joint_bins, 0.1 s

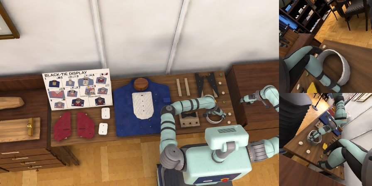R joints 22 80 -13 107 138 -88 -29, 399 -337 1002, 0 0 -100, 20 98 0, 17, tips 13 19 104, 13 60 105, 5 36 62. L joints 78 11 -78 78 109 -59 -20, 367 -168 888, 0 0 -100, 33 95 0, 81, tips 13 23 96, 18 -97 100, 3 -98 101. Torso joints 281. Base. Camera -232 482 2761, 40 -7 -91, -10 -99 3

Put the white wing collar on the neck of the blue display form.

128 128 128 128 128 128 128 53 128 128 128 128 128 128 128 128 128 128 128 128 128 128 128 128 255 128 128 128 128 129 128 128 129 128 128 128 128 128
